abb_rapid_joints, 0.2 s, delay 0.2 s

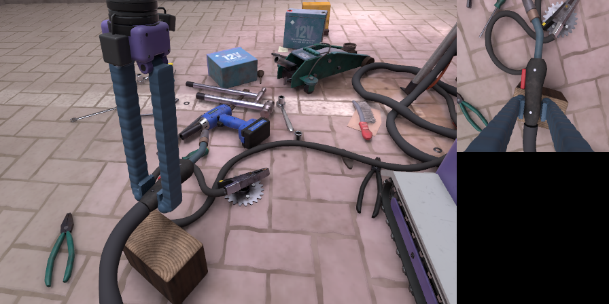R joints -83 86 78 31 15 75, 66 759 213, -12 7 -99, -38 -93 -2, 34. Torso joints 7. Camera -284 554 630, 75 12 -65, 13 -99 -4
MoveAbsJ [-83.2,85.8,78.2,31.5,14.6,74.8], vmax, fine, tool0;
g_MoveTo 33.9;
Set_torso [6.7];

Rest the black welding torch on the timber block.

MoveAbsJ [-82.9,87.3,78.0,63.1,19.1,42.0], vmax, fine, tool0;
g_MoveTo 28.1;
